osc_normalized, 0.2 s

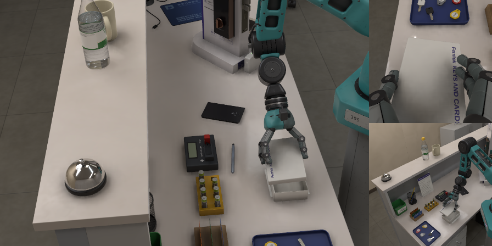R 384 -87 855, 45 53 -72, 76 -65 0, 82, tips 0 -53 122, 19 44 123, 0 43 124, -19 53 122. Camera 1356 502 1894, -56 -54 -63, -66 75 -5

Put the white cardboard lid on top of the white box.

[0.001, 0.027, -0.002, 0.001, 0.015, 0.029, -0.28, 0.000, 0.000, 0.000, 0.000, 0.000, 0.000, 0.000, 0.000, 0.000, 0.000, 0.000, 0.000]
